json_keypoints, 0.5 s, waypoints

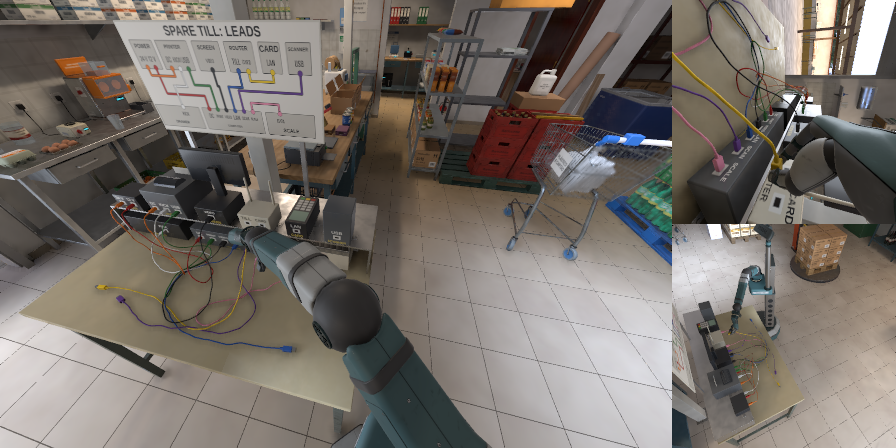R 325 780 191, 64 35 -68, -42 90 7, 0, tips 15 34 124, 16 58 126, 6 39 70. Base. Head 32 42. Camera 11 218 766, 63 40 -67, 54 -84 0
{"arm": {"points": [248.1, 738.0, 272.5, 329.2, 771.3, 190.0, 320.7, 789.4, 191.4], "thumb": [15.5, 34.5, 123.9], "index": [16.0, 58.1, 125.6], "middle": [5.8, 38.6, 70.0]}, "base": [0.0, 0.0, 0.000], "head": [0.565, 0.734]}

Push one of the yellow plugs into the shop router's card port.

{"arm": {"points": [276.9, 742.0, 270.2, 361.1, 774.7, 190.5, 352.9, 792.9, 191.8], "thumb": [18.8, 59.0, 114.0], "index": [20.2, 34.8, 115.5], "middle": [5.7, 38.7, 70.2]}}
